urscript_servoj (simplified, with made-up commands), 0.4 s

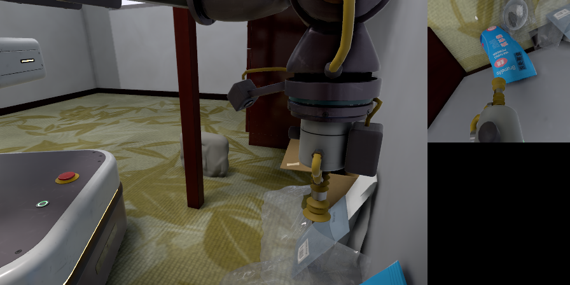R joints 26 80 49 105 -2 -78 -170, 614 -278 371, 1 -5 -100, 58 81 -3, 40. Torso joints 175. Camera 509 -476 526, 4 93 -36, 100 -6 -3
servoj([0.4451, 1.3944, 0.049, 0.105, -0.0412, -1.3656, -2.9598])
rq_move(0)
set_torso([0.175])

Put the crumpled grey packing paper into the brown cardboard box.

servoj([0.4244, 1.3871, 0.043, 0.099, -0.0439, -1.3570, -2.8902])
